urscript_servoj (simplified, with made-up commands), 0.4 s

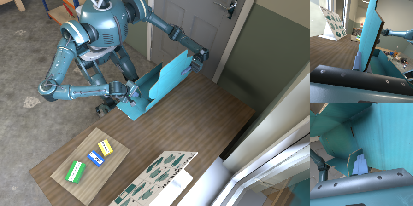R joints 73 58 -77 110 108 -63 45, 428 -129 32, -1 62 -78, 1 -78 -62, 0. L joints 45 36 -33 76 134 -73 -76, 534 123 112, 1 -100 -1, -100 -1 1, 3. Torso joints 258. Base. Camera 966 -598 986, -37 43 -82, 71 70 5
right: servoj([1.2806, 1.0048, -1.3377, 1.9210, 1.8771, -1.1041, 0.7828])
right: rq_move(255)
left: servoj([0.7883, 0.6293, -0.5817, 1.3198, 2.3449, -1.2714, -1.3319])
left: rq_move(249)
set_torso([0.258])
set_base([0.000, 0.000, 0.0000])

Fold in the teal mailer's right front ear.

right: servoj([1.3328, 0.8711, -1.4014, 1.9517, 1.7809, -1.0367, 0.9656])
left: servoj([0.7937, 0.6269, -0.5863, 1.3124, 2.3427, -1.2830, -1.3324])
left: rq_move(255)
set_torso([0.257])
